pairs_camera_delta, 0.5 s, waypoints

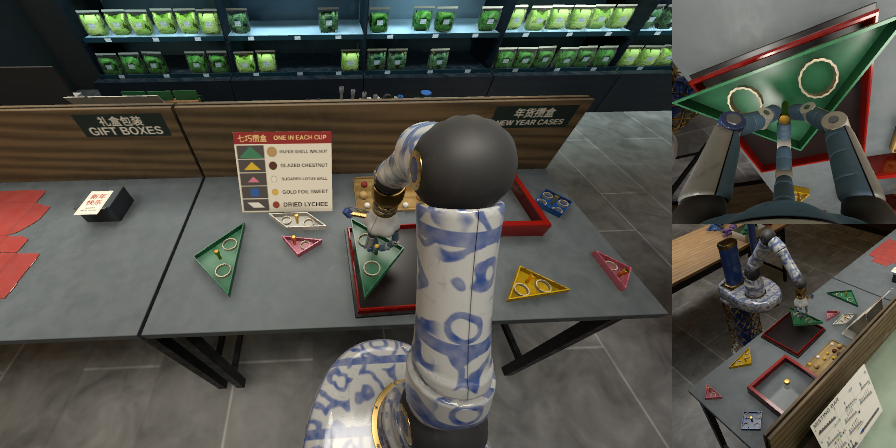R 116 63 786, -1 66 75, 69 -54 48, 9, tips 0 -12 146, 11 6 146, -10 6 145. Base. Camera 750, 0 -65 -76

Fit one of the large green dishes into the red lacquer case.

position x=-2 y=+21 z=+18 rotation rx=-0.5 ry=-1.7 rz=+3.0 grip=-9 thumb thumb_x=+0 thumb_y=+15 thumb_z=-8 index index_x=-19 index_y=-12 index_z=-13 middle middle_x=+16 middle_y=-10 middle_z=-10 | base forward=+0 left=+0 turn_left=+0.0
